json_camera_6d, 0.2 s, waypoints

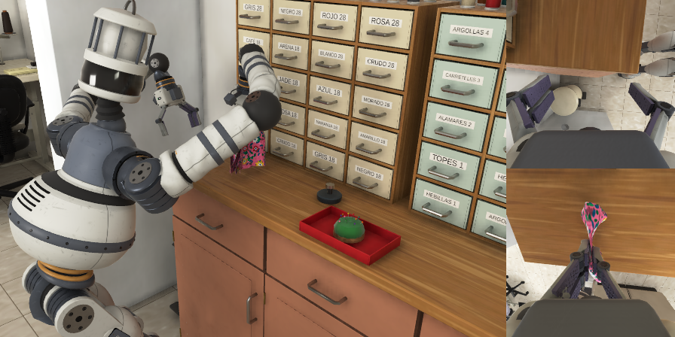R -20 -94 1401, -7 88 47, 71 37 -60, 4. L -236 -125 1613, 31 95 10, -67 29 -68, 120. Camera 1462, 0 -92 -40
{"right": {"position": [-0.020, -0.094, 1.401], "rotation": [0.704, -0.289, 0.648, 0.706, 0.375, -0.600], "gripper": 0.004}, "left": {"position": [-0.236, -0.125, 1.613], "rotation": [0.672, -0.141, -0.727, -0.673, 0.295, -0.679], "gripper": 0.120}}

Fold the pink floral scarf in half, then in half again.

{"right": {"position": [-0.022, -0.095, 1.404], "rotation": [0.449, -0.362, 0.817, 0.892, 0.235, -0.386], "gripper": 0.005}, "left": {"position": [-0.236, -0.125, 1.613], "rotation": [0.671, -0.142, -0.727, -0.673, 0.295, -0.678], "gripper": 0.120}}
